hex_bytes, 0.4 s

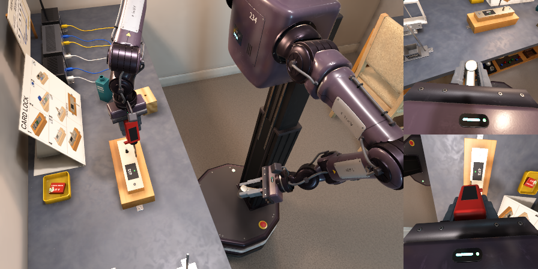R -191 797 683, 0 100 1, -89 0 -46, 42. L 185 886 516, -82 57 8, 10 0 99, 23. Base. Camera 1066, 4 77 64, 100 -5 0

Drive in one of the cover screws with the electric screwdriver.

BA79C7817800800800B5F7FE7FC7FF800800800FF8800800800
